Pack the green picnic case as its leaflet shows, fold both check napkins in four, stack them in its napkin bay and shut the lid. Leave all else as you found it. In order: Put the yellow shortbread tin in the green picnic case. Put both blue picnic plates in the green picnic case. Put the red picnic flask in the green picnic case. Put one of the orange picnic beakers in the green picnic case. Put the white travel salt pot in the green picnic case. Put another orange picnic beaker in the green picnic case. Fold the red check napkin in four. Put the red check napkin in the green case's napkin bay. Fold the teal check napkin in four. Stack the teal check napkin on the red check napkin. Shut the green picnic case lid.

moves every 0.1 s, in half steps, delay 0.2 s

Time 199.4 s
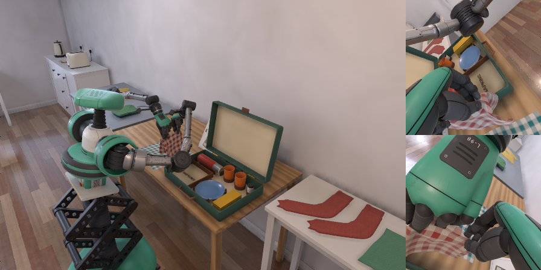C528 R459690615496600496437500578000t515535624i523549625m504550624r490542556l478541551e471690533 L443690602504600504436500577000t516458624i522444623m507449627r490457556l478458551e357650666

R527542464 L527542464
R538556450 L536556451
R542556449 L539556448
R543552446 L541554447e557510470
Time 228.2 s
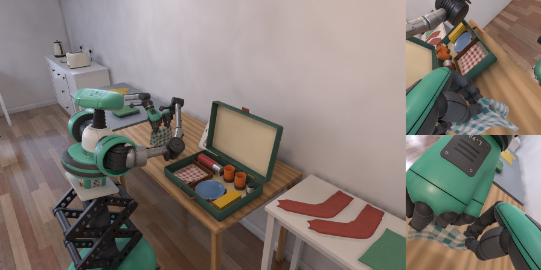C528 R441697647496600497438500579000t515538624i524549625m507551625r490542556l478541551e462684556 L424697634504600504439500579000t515463625i525448625m507450627r490457556l478458551e330664673

R556486404 L551490404497498499500
R554488405 L550490407499498498500e578472478
R549488414499498498500 L548490412
R544488425e517498438 L541494424500498500500
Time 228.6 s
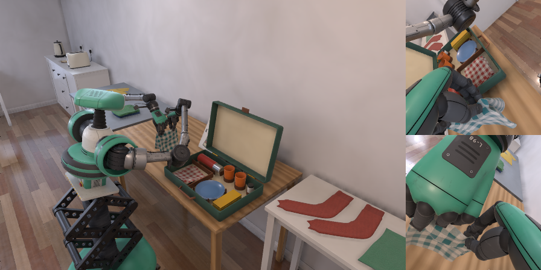C528 R453692626496600497438499578000t515538624i524549625m507551625r490542556l478541551e469687541 L436692613504600503438500578000t515463625i525448625m507450627r490457556l478458551e347659671

R526492454 L524496453
L508500480499498498500
R502498499i495485493 L499502498
hold
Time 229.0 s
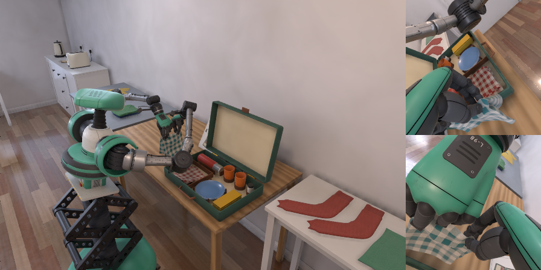C528 R461690613496600498437499578000t515538624i524549625m507551625r490542556l478541551e473687529 L444690600503600504437499578000t515463625i525448625m507450627r490457556l478458551e360653665

R502498499
hold
hold
hold
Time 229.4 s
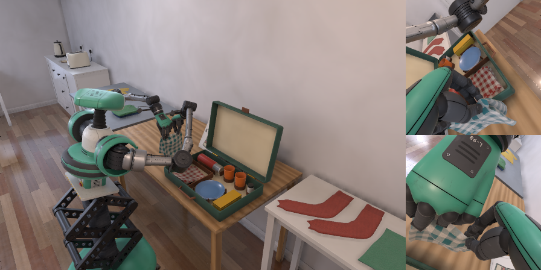C528 R460690613496600497437500578000t515538624i523549625m507551625r490542556l478541551e473687529 L444690600504600504437500577000t515463625i525448625m507450627r490457556l478458551e360653665

hold
hold
hold
hold
